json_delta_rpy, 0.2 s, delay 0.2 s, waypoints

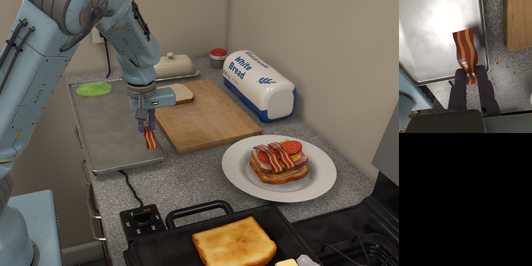R 419 196 87, 1 1 -100, 100 -2 1, 14. Base. Camera 226 -695 626, 30 80 -52, 94 -35 1

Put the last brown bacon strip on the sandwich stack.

{"arm": {"position": {"x": 44.7, "y": -24.6, "z": 19.5}, "rotation": {"roll": 0.0, "pitch": -0.2, "yaw": -0.7}, "grip": 0.19}, "base": {"forward": 0.0, "left": -0.5, "turn_left": 0.0}}
